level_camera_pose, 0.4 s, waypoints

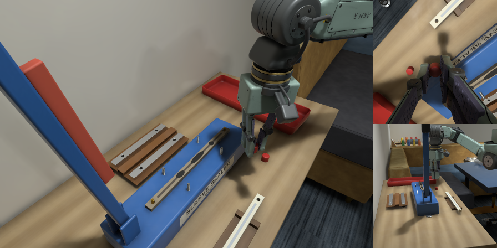R 133 348 362, -1 100 0, -99 -1 -16, 16. Base. Camera 461, -1 63 77, 100 2 0
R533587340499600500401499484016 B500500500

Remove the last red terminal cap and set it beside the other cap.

R538607343500600500401500515008
